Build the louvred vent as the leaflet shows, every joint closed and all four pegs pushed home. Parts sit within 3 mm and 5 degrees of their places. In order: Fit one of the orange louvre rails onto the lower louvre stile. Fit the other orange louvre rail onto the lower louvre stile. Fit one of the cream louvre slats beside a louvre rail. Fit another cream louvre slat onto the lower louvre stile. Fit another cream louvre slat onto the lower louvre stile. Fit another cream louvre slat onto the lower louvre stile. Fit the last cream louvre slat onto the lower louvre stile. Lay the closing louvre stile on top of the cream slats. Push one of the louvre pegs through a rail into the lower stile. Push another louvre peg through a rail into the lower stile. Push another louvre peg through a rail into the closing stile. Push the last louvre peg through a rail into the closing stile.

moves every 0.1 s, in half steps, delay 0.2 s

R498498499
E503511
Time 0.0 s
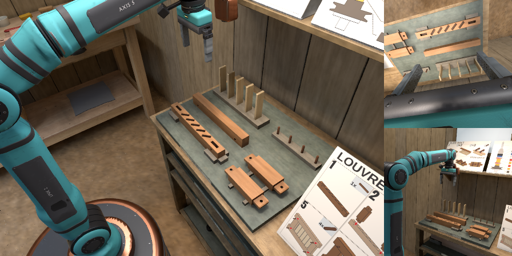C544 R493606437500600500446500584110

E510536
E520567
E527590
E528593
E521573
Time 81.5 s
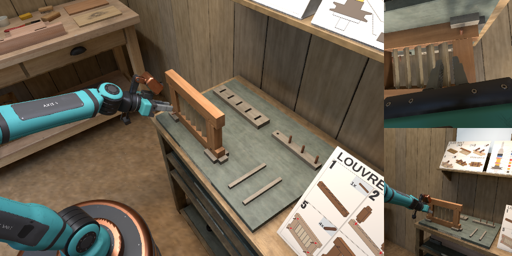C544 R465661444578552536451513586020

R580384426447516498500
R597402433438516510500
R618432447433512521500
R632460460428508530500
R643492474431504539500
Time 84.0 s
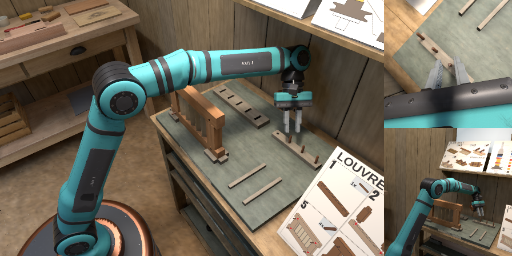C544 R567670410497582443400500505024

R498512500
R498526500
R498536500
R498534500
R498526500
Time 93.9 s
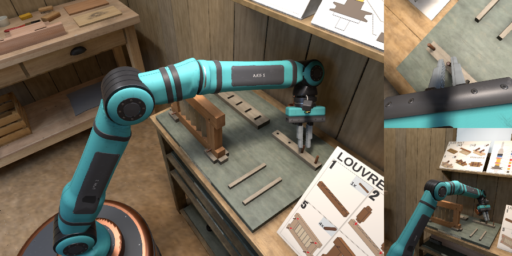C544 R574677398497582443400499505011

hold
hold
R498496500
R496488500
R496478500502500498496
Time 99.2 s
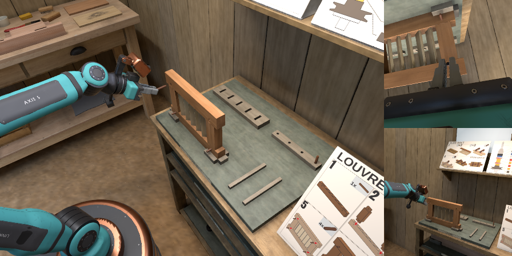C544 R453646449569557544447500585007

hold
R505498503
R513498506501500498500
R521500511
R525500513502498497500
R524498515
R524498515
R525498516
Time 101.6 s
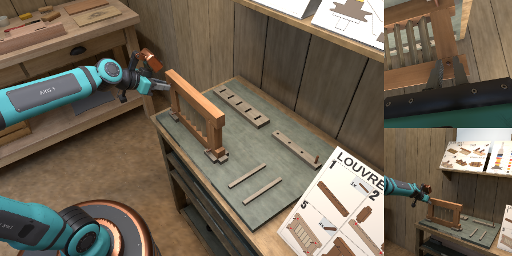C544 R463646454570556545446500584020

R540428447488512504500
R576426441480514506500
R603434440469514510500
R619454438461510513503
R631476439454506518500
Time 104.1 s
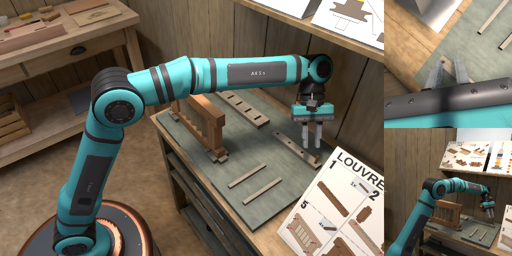C544 R577668388500585447401505509023

hold
hold
hold
R498498502498500500500
hold
hold
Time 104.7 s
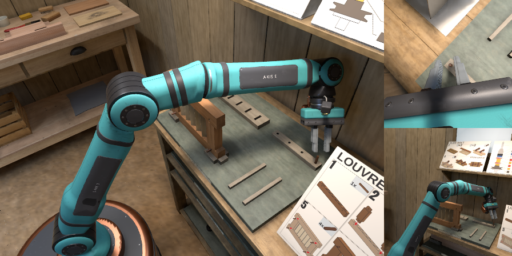C544 R582669386497582443400500505023

R496504500
R496512500
R496526500
R498534502500500498500
R498532502
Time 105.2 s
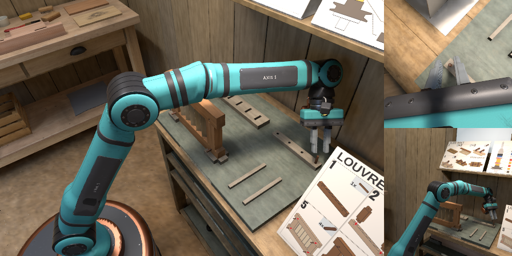C544 R582670386497582443400499505023

R498524502500500498497
R496512500500500500496
hold
R498498500500500500497
hold
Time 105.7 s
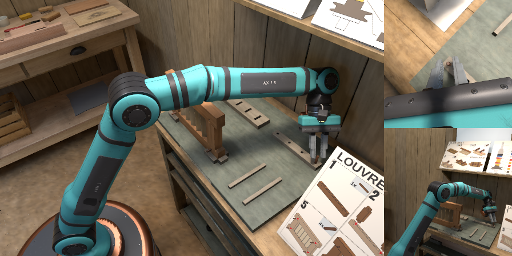C544 R581677386497582443400500505019

R498498502500500500497
hold
R496496500500500500497
R498496500
R498496500500500500497
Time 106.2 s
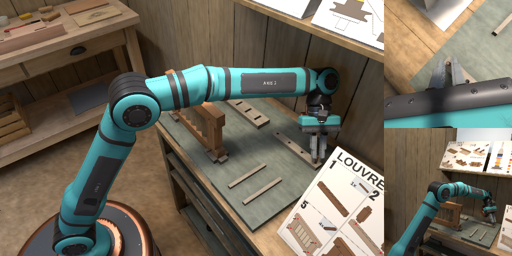C544 R582677387497582443400500505010

hold
hold
R498496500
R498488500
R496478500500500498496
R490464500504500498497
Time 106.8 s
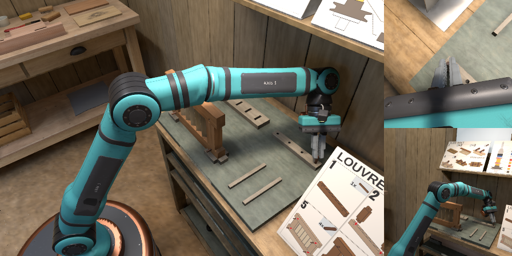C544 R582677386497582443400500505007

R478452499510504496500
R450448496522510491500
R420450494535516486500
R387456490549522481500
R368460487558528478500
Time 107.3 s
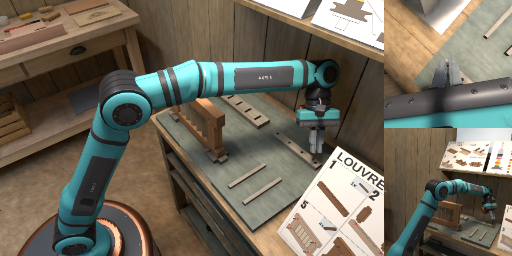C544 R577669386498586449400503508007

R359464487559532476500
R357466486558534475500
R355468488556536476500
R354468489555536474500
R355470492552536473500
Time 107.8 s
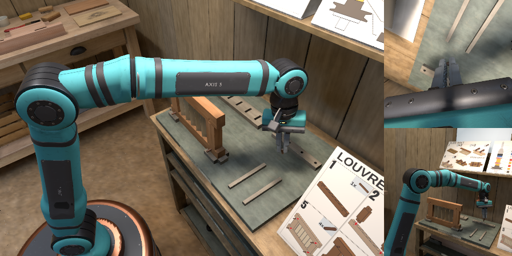C544 R548661383508599488406512533007

R357472496551538472500
R359476505550538470500
R361478509550538470500
R366478518548536467500
R370476527547534465500
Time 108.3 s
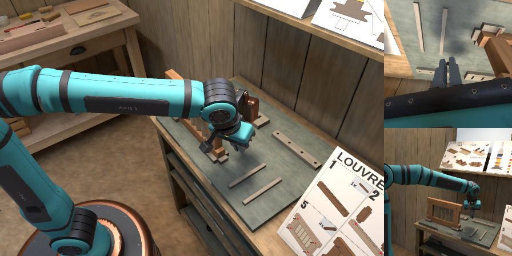C544 R517656382530593521423511562007

R378472541547530462500
R385466553546526461500
R411464556539520465500
R441468553529514471500
R474478538518508484500
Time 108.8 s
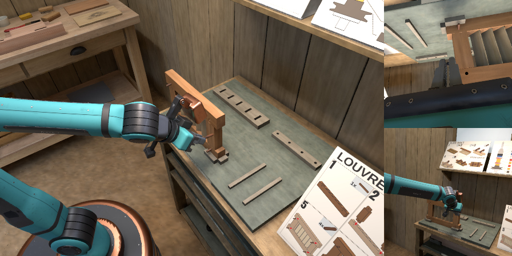C544 R490650390561569540442504582007

R496488524510502492500
R504494512
hold
hold
hold
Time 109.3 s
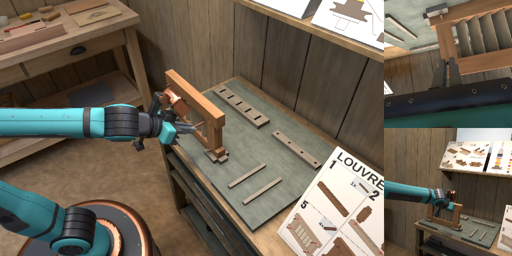C544 R486646397569558544446500584007

R506498502
R515500507501500498500
R521500511
R523500512
R525498513501500498500
R524498515
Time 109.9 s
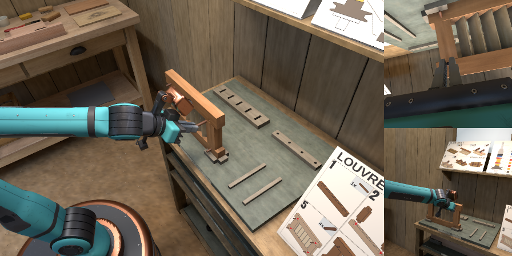C544 R488646399569557544446500584007

R525496516
R525496516
R524498515
R519498512
hold
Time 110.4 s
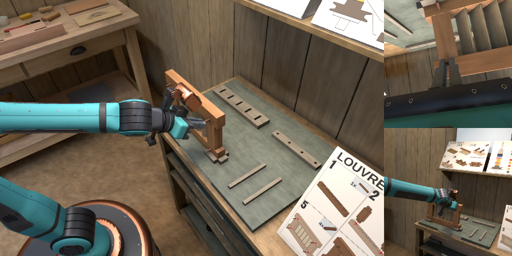C544 R494646402570557544446500584007

R503498502
hold
hold
R498498499500500500513
hold
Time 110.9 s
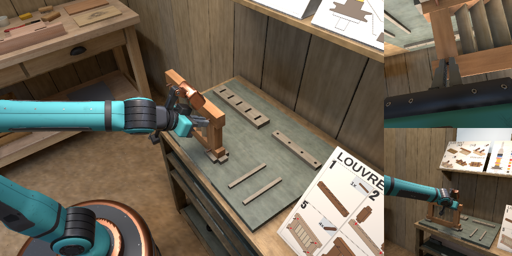C544 R496646404570556544446500584007

hold
hold
R493496496
R486494491
R466488486
R439478480
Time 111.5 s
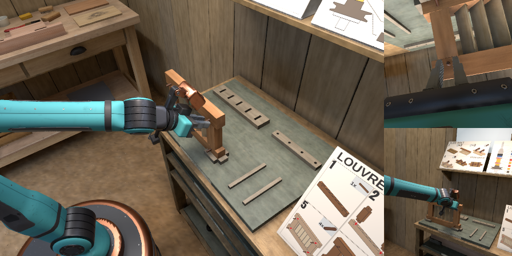C544 R496646403570557544446500584020

R411464479
R392456483499500502500
R396456488499500502520
R414464493
R446476496
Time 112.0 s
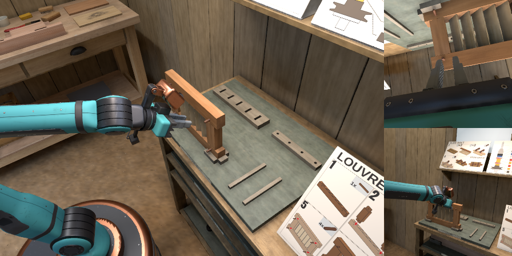C544 R480640400570557544446500584022

R473488497
hold
hold
hold
hold
hold
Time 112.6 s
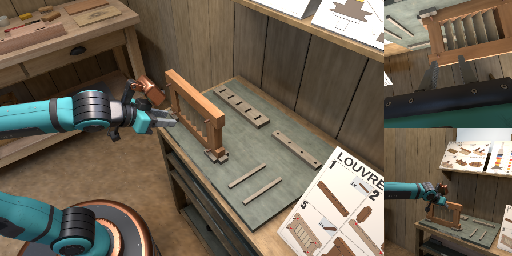C544 R470636399569557544446500584040

hold
hold
R502500501
hold
hold
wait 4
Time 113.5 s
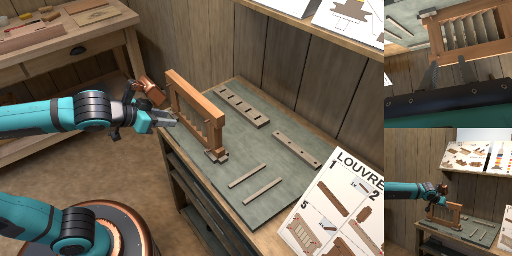C544 R471637399569557544446500584040

hold
hold
hold
hold
hold
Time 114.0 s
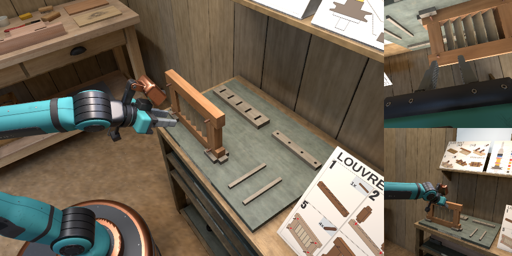C544 R471637399569557544446500584040

done
